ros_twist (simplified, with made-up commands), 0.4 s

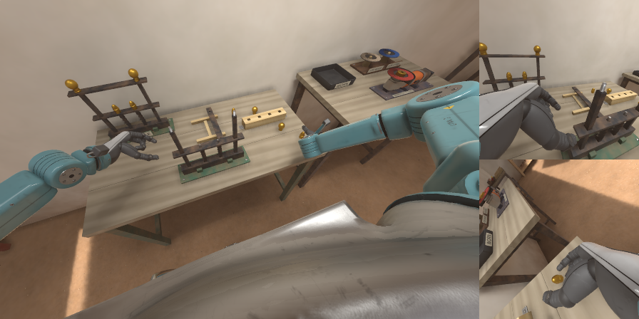R 486 -494 86, 92 -28 -29, -40 -61 -68, 31, tips 15 15 124, 15 78 125, 6 44 74. L 527 133 203, 0 -71 -71, -100 0 0, 37, tips 15 -11 124, 15 -83 126, 6 -44 74. Base. Head -21 57. Camera 125 -24 633, 51 -19 -84, -35 -94 0

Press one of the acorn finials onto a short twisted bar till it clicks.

right_twist: {linear: {x: 0.003, y: -0.046, z: -0.043}, angular: {x: -0.65, y: 0.16, z: 0.95}}
right_gripper: {position: 0.031}
right_thumb: {thumb_x: 0.000, thumb_y: 0.000, thumb_z: 0.000}
right_index: {index_x: 0.000, index_y: 0.000, index_z: 0.000}
right_middle: {middle_x: 0.000, middle_y: 0.000, middle_z: 0.000}
left_twist: {linear: {x: 0.000, y: 0.000, z: 0.000}, angular: {x: 0.00, y: 0.00, z: 0.00}}
left_gripper: {position: 0.037}
left_thumb: {thumb_x: 0.000, thumb_y: 0.000, thumb_z: 0.000}
left_index: {index_x: 0.000, index_y: 0.000, index_z: 0.000}
left_middle: {middle_x: 0.000, middle_y: 0.000, middle_z: 0.000}
cmd_vel: {linear: {x: 0.000, y: 0.000}, angular: {z: 0.000}}
head: {pan: 0.00, tilt: 0.00}
